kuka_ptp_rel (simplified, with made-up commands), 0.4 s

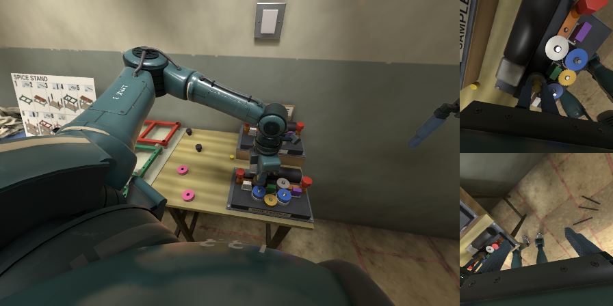R joints 105 31 -88 71 -81 104 -138, 546 -194 263, 0 0 -100, 0 -100 0, 110. L joints 102 40 -111 114 93 -75 23, 402 144 82, 0 0 -100, -76 -65 0, 18. Torso joints 348. Base. Camera 96 48 479, 59 42 -69, 58 -81 0

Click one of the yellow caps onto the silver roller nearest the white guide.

L: PTP_REL {A1 -0.14, A2 0.05, A3 -0.09, A4 0.03, A5 -0.19, A6 0.11, A7 0.02}
L: GRIP(9.9)
